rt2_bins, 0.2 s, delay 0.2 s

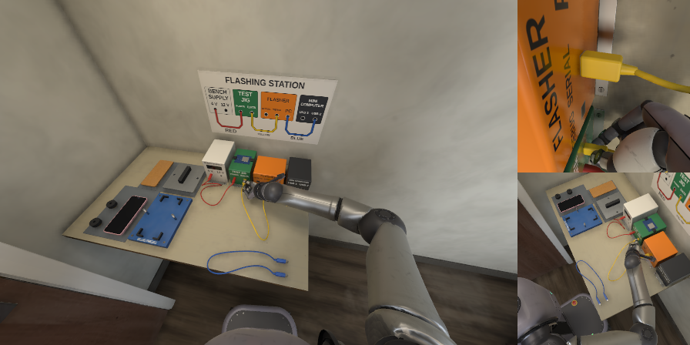R 586 85 48, 76 65 -6, -17 11 -98, 0, tips 8 37 102, 13 50 106, 6 38 53, -8 36 46. Base. Camera 127 4 623, 67 4 -74, 5 -100 0

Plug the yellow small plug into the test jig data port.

0 125 129 127 117 119 129 255 128 128 128 128 128 128 128 128 128 128 128 128 128 128 128
